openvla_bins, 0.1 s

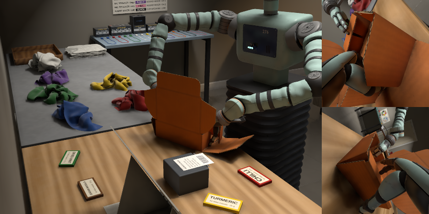R 22 33 1608, -8 99 -11, 70 -3 -72, 81, tips 8 -4 104, 21 111 92, 3 91 104. L 183 143 1456, -24 96 12, 75 26 -60, 0, tips 12 -22 104, 17 -32 101, 4 -31 101. Base. Camera 686, -2 -93 -37

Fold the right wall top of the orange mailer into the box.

128 128 128 128 127 128 255 128 128 128 128 128 128 128 128 128 128 128 128 128 128 128 0 128 128 128 128 128 128 128 128 128 128 128 128
